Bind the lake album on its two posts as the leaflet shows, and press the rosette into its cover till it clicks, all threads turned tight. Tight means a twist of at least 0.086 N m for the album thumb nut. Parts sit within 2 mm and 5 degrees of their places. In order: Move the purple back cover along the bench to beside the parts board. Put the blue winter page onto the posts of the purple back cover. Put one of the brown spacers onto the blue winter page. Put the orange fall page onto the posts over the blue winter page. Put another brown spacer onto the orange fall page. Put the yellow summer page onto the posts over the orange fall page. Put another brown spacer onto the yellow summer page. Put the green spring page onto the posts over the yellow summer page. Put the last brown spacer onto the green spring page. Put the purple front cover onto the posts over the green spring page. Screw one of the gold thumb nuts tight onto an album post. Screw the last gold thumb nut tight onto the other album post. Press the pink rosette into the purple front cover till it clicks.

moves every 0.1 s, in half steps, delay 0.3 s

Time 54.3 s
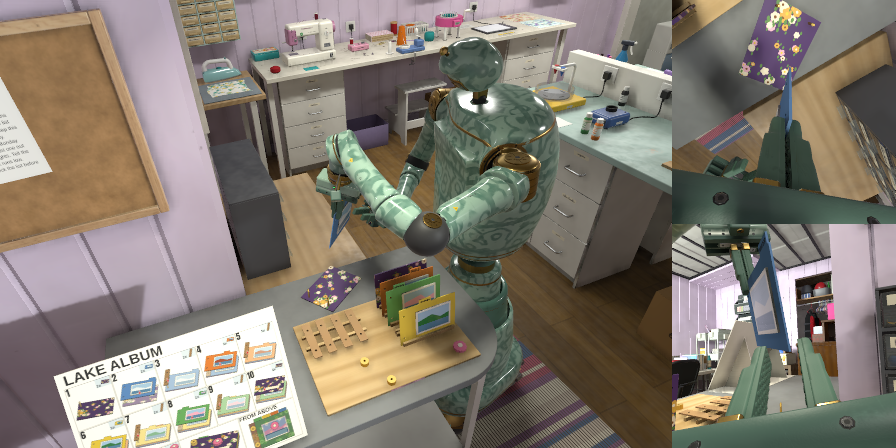C536 R503698533439455435434485573025e565710634 L486672495485598515409481536002e534642431

R489498491502474500497
R481496488504464499500
R480496485506460499500
R480494483506460499500
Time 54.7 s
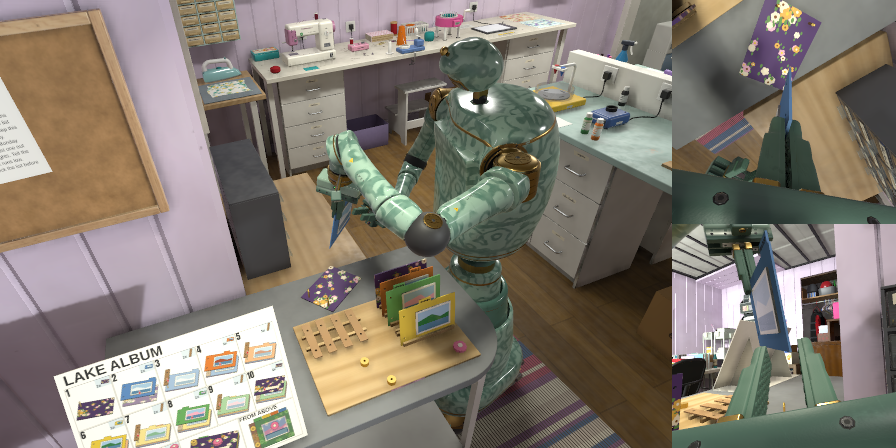C536 R502698532445455430428484567022e560708635 L486672495485598515409481536002e534642431

R480492479506464499494
R483490478506474499500
R487490476504482499500
R491492479
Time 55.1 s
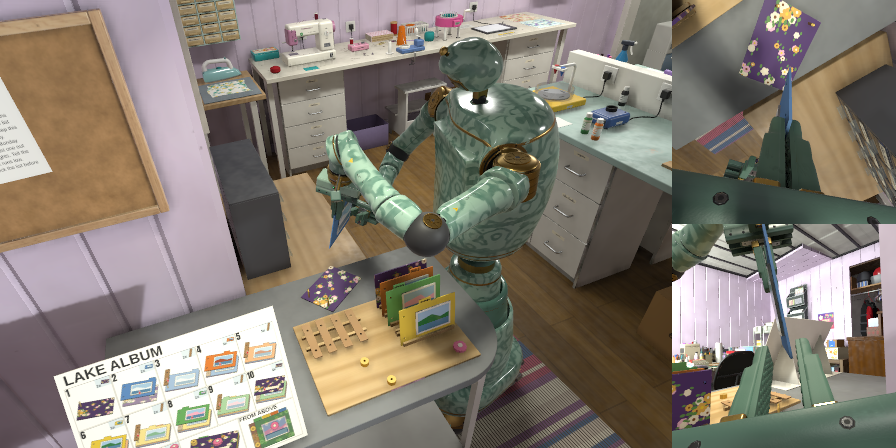C536 R497696528466458416412483544016e543698638 L486672495485598515409481536002e534642431

R494494483
R497498490
R499498496500500500484
R500500498
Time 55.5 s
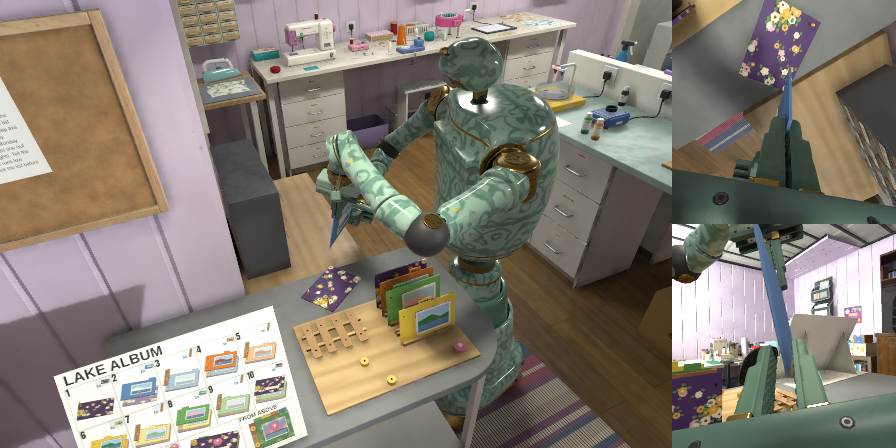C536 R495694524472460412409483537016e537695636 L486672495486598515409481536002e534642431

hold
hold
hold
hold
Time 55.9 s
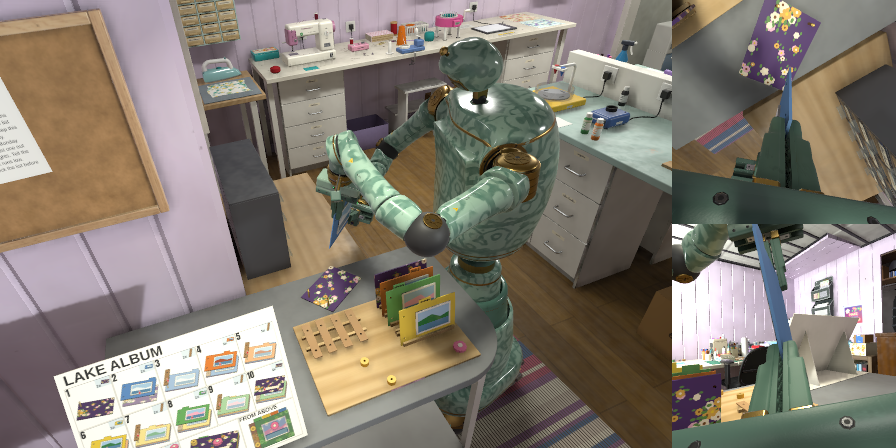C536 R494694523472460413409483537001e536695635 L486672495486598515409481536002e534642431

hold
hold
hold
R502500498
hold
hold
hold
L502502502500500500514
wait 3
L502496498
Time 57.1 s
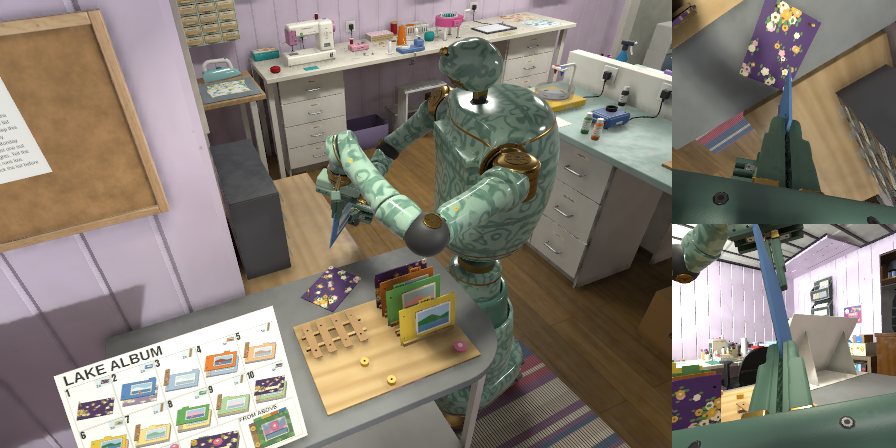C536 R495694523472460413409483537001e536695635 L486672495486598515409481536016e534642431

L502484496
R501504504 L505474495500500500506
R504508513 L507472493
R506510515499500496500 L507476489500496500504
